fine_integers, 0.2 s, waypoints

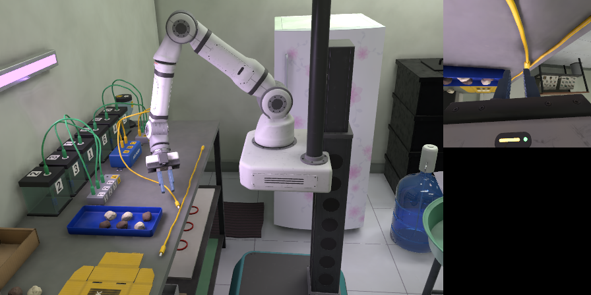R 409 235 846, -29 66 -70, -91 -42 -1, 21. Base. Camera 7 1367 1518, 17 -90 -41, -99 -16 -5
40865,23472,84601,-21533,13715,8998,2116,0,0,0

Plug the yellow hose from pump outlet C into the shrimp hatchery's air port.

38920,23820,84378,-21684,13548,9066,2116,9,0,2
